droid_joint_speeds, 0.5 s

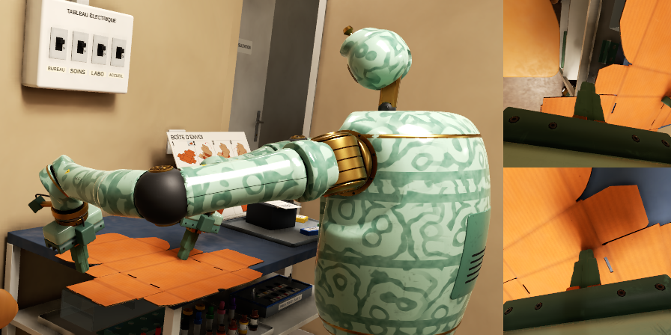R joints 91 -2 -100 79 -129 80 -98, 485 114 896, 21 18 -96, -29 -93 -24, 0. L joints 72 62 -69 77 126 -89 34, 532 385 909, 9 -38 -92, -6 -93 37, 0. Torso joints 315. Base. Camera -373 1201 1317, 53 -84 -14, -83 -55 12

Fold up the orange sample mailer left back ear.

[0.00, 0.00, 0.00, 0.01, 0.00, 0.00, 0.00, 1.00, -0.25, -0.54, 0.34, -1.30, 0.83, -0.55, -0.87, 1.00, -0.001, 0.000, 0.000, 0.000]
